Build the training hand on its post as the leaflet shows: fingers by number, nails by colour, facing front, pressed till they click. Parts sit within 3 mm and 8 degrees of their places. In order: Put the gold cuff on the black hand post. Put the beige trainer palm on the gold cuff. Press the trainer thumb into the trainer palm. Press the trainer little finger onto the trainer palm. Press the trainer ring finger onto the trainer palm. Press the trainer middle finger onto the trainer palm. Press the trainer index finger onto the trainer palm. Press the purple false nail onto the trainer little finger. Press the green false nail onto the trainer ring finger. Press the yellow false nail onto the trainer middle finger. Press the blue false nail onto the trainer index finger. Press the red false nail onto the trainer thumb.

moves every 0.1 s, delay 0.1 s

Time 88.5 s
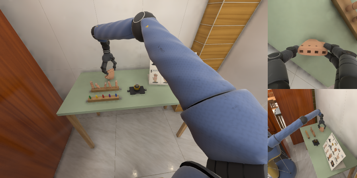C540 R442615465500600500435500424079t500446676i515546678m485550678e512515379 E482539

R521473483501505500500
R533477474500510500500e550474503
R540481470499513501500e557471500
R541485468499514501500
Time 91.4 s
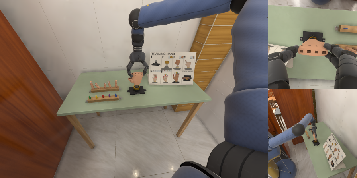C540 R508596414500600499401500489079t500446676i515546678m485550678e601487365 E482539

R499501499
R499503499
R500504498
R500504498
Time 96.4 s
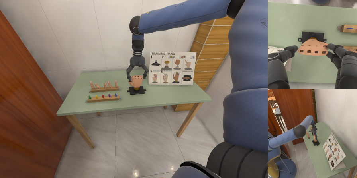C540 R508603414499600499401499489095t500441676i515559678m485558678e601491367 E482539

hold
R499496499
R500491499i500499500
R500485498
R499480498
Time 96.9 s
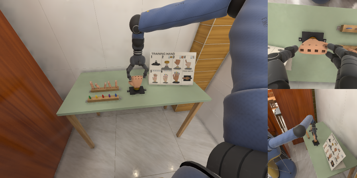C540 R508601415499600499401499489094t500441676i515558678m485558678e601490366 E482539

R499479499
R499487499
R499495499
hold
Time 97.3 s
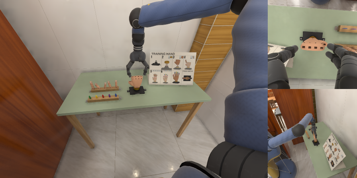C539 R508595415499600499401499489094t500441676i515558678m485558678e602487365 E482539

hold
R485493499500493499500t500505500i500495500m500495500e482493503
R470489499499487497500t500512500i500488500m500488500e464487506
R457494499499484496500i500488500m500488500e449488510
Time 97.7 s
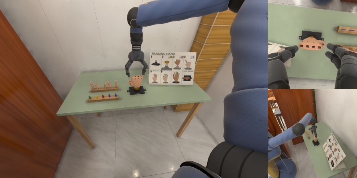C540 R503593415500600499402500482089t500444676i515555678m485555678e598486365 E482539

R452504499498482496500t500512500i500488500m500488500e443494513
R451510499498481496500t500511500i500488500m500488500e440499513
R451511499498481496500t500511500i500488500m500488500e439501511
R451511499499481496500t500511500i500488500m500488500e439502508
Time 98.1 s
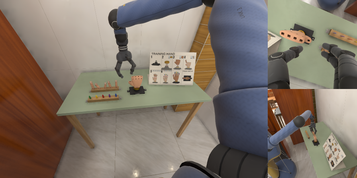C540 R484596415507600496410505457058t500459676i515540678m485539678e575482369 E482539

R451511499499482497500t500511500i500488500m500488500e438502505
R451512498499482497500t500503500i500498500m500498500e438505503
R450511499499481496500t500513497i500490498m500490498e437507500
R450511499499481496500t500501500i500499500m500499500e436508497
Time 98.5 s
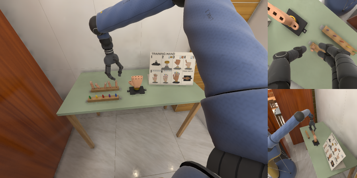C540 R463601415514599497426509433037t500469676i515529678m485529678e548482371 E482539

R451511499499481497500t500511497i500491498m500491498e436509494
R451511499499482497500t500498502i500500501m500500501e437510491
R451511498499482496500t500506499i500495499m500495499
R452513498499481496500t500496502i500503501m500503501
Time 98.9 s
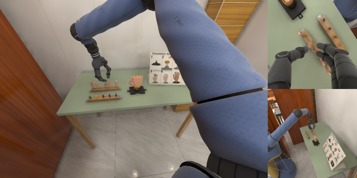C540 R442606416521598499448510415025t500476675i515523677m485523677e520485368 E482539

R453516499499482497500
R461522499499486498500i500503501
R471527499500490498500
R486527499
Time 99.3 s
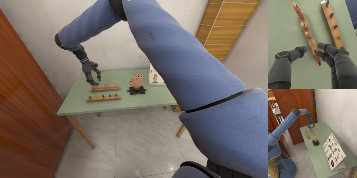C539 R424615416525597502470510405029t500474677i515525678m485525678e495492362 E482539

R497524498501498500500
R502513500
hold
hold
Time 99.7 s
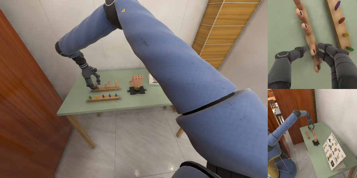C540 R422623416526596503473510404029t500474677i515525678m485525678e489499362 E482539

hold
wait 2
R500500499
R501500499
hold
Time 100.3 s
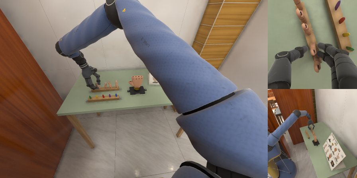C539 R422623416526597503473510404029t500474677i515525678m485525678e490499363 E482539

hold
R499498499
hold
R501501500t500505500i500495500m500496500
